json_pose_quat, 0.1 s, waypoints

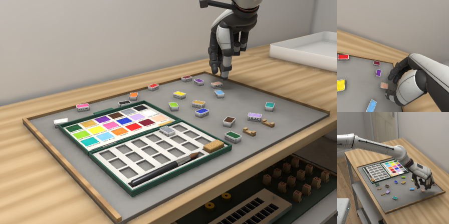R 695 140 61, 2 1 -100, 100 -6 2, 30, tips 21 41 177, 34 92 178, 9 92 178, -14 57 94, -31 55 84. Base. Camera -175 458 339, 90 -17 -41, -19 -98 -1
{"arm": {"position": [0.695, 0.140, 0.061], "rotation": [0.004, 0.727, 0.687, 0.009], "gripper": 0.030, "thumb": [0.021, 0.041, 0.177], "index": [0.034, 0.092, 0.178], "middle": [0.009, 0.092, 0.178], "ring": [-0.014, 0.057, 0.094], "little": [-0.031, 0.055, 0.084]}, "base": [0.000, 0.000, 0.000]}

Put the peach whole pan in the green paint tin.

{"arm": {"position": [0.702, 0.135, 0.055], "rotation": [0.009, 0.741, 0.671, 0.009], "gripper": 0.029, "little": [-0.030, 0.055, 0.084]}}
